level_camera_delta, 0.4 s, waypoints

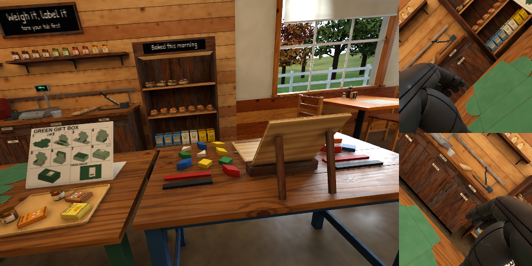R -1017 137 624, -10 94 33, -28 -34 90, 81, tips 13 -10 103, 18 89 104, 3 90 105, -11 90 102, -24 88 86. L -1209 203 492, 4 94 34, -10 34 -93, 81, tips 13 10 103, 18 -89 104, 3 -90 105, -10 -90 102, -24 -88 86. Base. Camera 1225, -3 31 95, 100 8 0

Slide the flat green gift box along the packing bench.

R504499499500500500500t500500500i500500500m500500500r500500500l500500500 L503499499500501501500 B517516501
